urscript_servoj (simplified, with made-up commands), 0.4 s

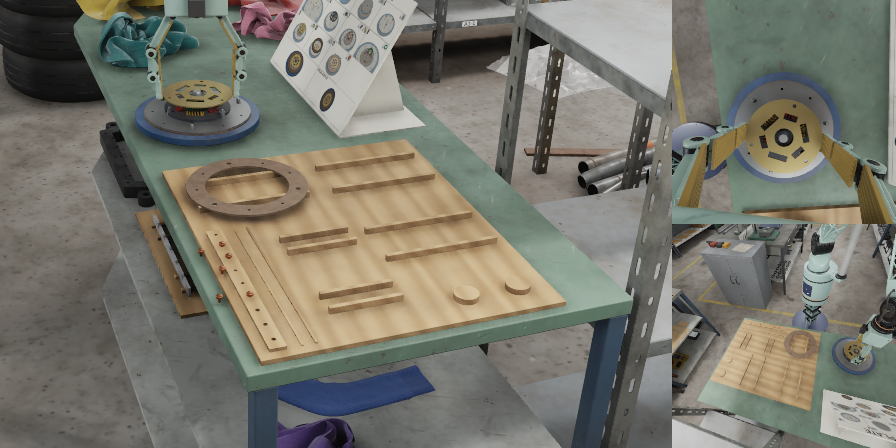R joints -64 43 103 0 34 -53, 372 700 71, 0 0 -100, 89 46 0, 137. Torso joints 164. Base. Camera 1235 -1117 919, -26 83 -50, 95 32 4
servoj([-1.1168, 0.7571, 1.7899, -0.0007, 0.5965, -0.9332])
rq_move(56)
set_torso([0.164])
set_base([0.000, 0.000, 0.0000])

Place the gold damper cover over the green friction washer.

servoj([-1.1162, 0.7620, 1.7946, -0.0003, 0.5867, -0.9340])
rq_move(70)
